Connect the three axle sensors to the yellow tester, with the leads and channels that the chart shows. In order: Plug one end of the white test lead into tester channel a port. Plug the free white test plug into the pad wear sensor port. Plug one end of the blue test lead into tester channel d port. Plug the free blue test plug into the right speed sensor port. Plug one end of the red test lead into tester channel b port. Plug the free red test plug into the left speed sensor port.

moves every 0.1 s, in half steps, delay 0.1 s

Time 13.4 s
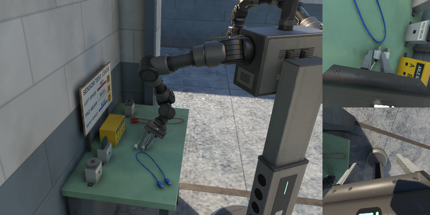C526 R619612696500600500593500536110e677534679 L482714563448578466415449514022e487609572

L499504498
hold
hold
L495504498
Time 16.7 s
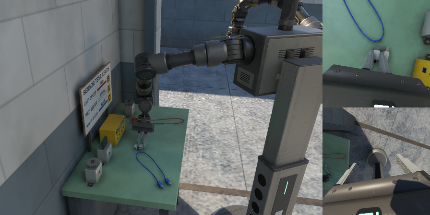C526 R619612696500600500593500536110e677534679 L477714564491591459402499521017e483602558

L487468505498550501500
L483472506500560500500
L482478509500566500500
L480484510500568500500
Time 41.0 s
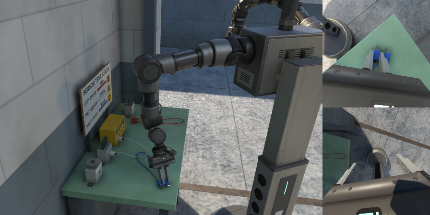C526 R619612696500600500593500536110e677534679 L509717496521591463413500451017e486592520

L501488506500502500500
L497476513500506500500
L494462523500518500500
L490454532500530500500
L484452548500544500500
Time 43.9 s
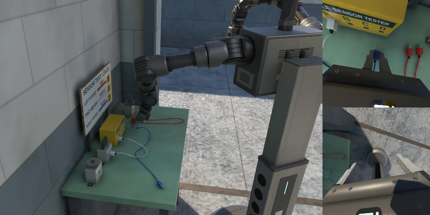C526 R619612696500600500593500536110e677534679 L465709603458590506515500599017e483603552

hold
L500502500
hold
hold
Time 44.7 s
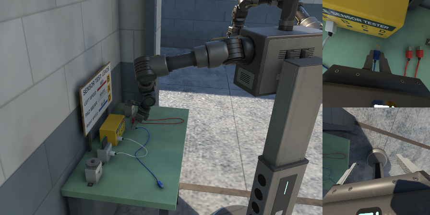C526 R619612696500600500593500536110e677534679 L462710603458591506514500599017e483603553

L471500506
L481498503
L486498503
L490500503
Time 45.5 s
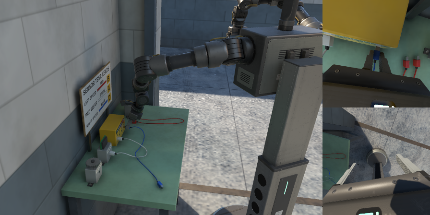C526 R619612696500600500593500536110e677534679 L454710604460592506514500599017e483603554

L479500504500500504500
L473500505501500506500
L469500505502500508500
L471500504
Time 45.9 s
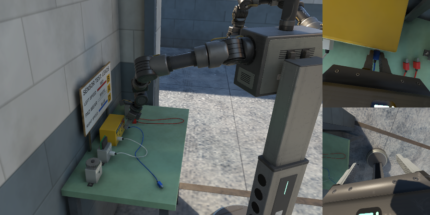C526 R619612696500600500593500536110e677534679 L452710605459591506515501599017e483604555

hold
hold
hold
L486500503501498502500
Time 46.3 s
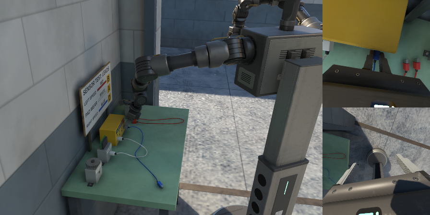C526 R620612696500600500593500536110e677534679 L452710605459591506516501599017e483604555

L496500502502498499500
L503500501502498499500
L506500499
L508500498
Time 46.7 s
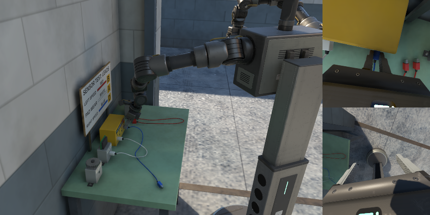C526 R619612696500600500593500536110e677534679 L452710605460591506515500599017e483603554

hold
hold
L502498499500500500500
hold
hold
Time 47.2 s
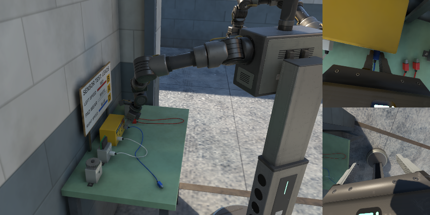C526 R619612696500600500593500536110e677534679 L452710605459591506515500599017e483603554

hold
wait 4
L502498499500500500510
L502498499500500500509
hold
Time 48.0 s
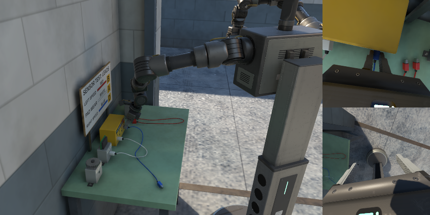C526 R619612696500600500593500536110e677534679 L452710605460591506515500599019e483603554

L500500500
L502498499
L509492495
L516480487499498498500
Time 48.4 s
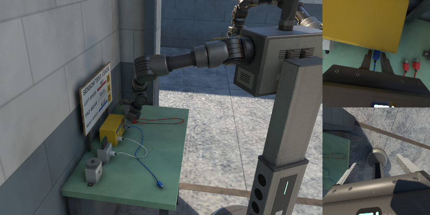C526 R619612696500600500593500536110e677534679 L452710605460591506515500599026e483603554

L523468470497488499500
L526458455493476499500
L529458438491464500500
L529462429488452499495
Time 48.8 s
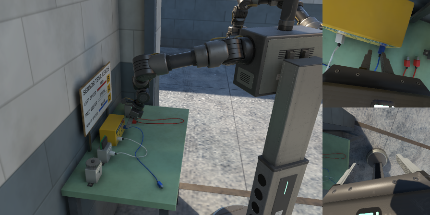C526 R619612696500600500593500536110e677534679 L456704599460592501507502600026e482600550

L526470419486444498500
L526476415486438498500
L529482407485436497500
L530486401486436494500e498488496
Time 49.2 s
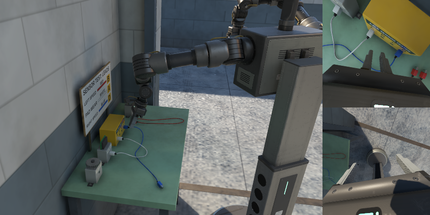C526 R619612696500600500593500536110e677534679 L462697583464591479470510595021e482598549

L532488396485434492500
L532490391487434491500
L534496391487436488500
L534498391489436488500
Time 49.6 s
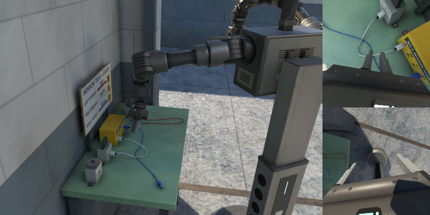C526 R619612696500600500593500536110e677534679 L468695563483589459433520571021e482596545

L537502391491436487500
L537502391494436488500
L536504394495436487500
L535506397495438485500
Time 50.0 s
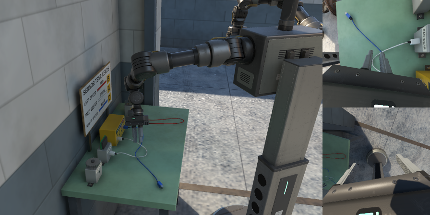C526 R619612696500600500593500536110e677534679 L475695541511587452411530534021e483593535

L535510401496438484500
L533512407499438485500
L533514411502436486500
L533518416504440487500
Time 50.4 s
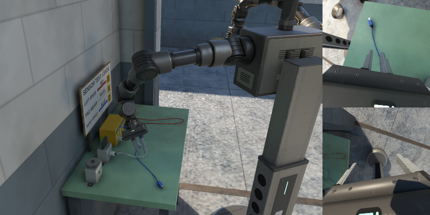C526 R619612696500600500593500536110e677534679 L483697520541583461409541491021e484590526

L537524414505448488500
L538528416504458491500
L537532423504470494500
L534530435503482496500
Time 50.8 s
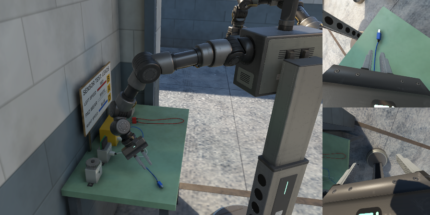C526 R619612696500600500593500536110e677534679 L490702503558579482422548460021e486592521

L526524458
L515516477
L508510489
L504506495
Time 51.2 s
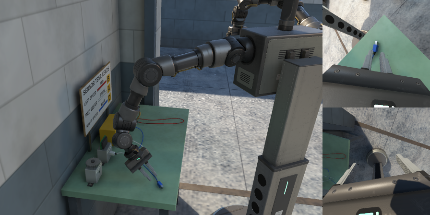C526 R619612696500600500593500536110e677534679 L495707493561578488426550455021e487595520

hold
hold
L500500500
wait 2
L503502501
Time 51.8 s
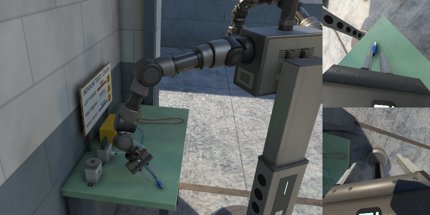C526 R619612696500600500593500536110e677534679 L496708492561579488426550455021e487596520

L511514499500502500500
L520524499500504500500
L523528497
L521524496
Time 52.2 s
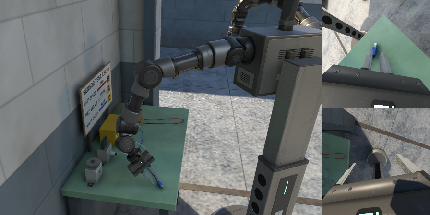C526 R619612696500600500593500536110e677534679 L498711492561578487425550456021e487597520

L516518496
L513514498
L509506500
L511506503
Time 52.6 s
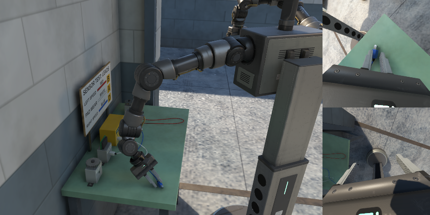C526 R619612696500600500593500536110e677534679 L501714491561578487425550456021e488600520

L511506503
L508506503
L505506502
L504506500497500504500
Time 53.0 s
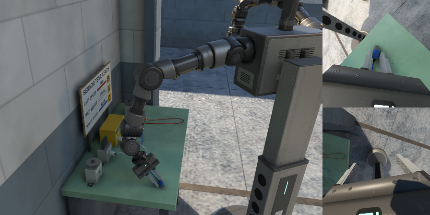C526 R619612696500600500593500536110e677534679 L503715493561578487426551456021e488600520

L504506500491500513500
L505508502486500525500
L505508504482500531500
L502508504481500532500
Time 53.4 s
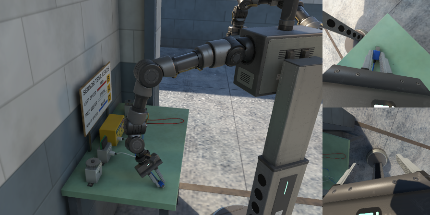C526 R619612696500600500593500536110e677534679 L504715492551584481420538453020e487596519

L501506502481500532500
L501506502482500531500
L501506502482500531500
L503504501483500529500
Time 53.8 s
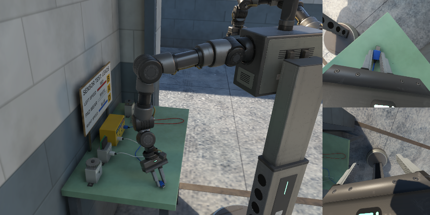C526 R619612696500600500593500536110e677534679 L504717493531590469415513449021e487591518

L503502501489500519500
L503500501
hold
L500500500500500500490
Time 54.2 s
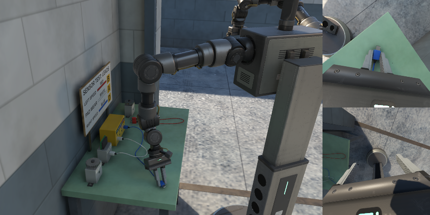C526 R619612696500600500593500536110e677534679 L505717493521591464414499449021e487591519

L500500500500500500490
L500500500500500500479
hold
hold
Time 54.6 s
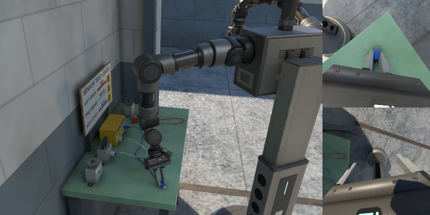C526 R619612696500600500593500536110e677534679 L505717493521591464414499449017e487591519

hold
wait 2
L501488506500502500500
L502478517500506500500
L501466533500516500500
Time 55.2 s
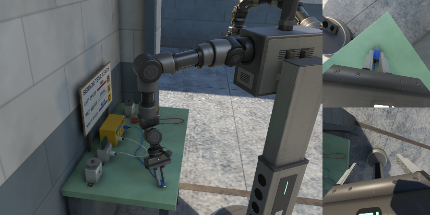C526 R619612696500600500593500536110e677534679 L505716494521591463413500450017e487591519

L503460550500526500500
L502456571500540500500
L503460589499552498500
L501468603499558498500
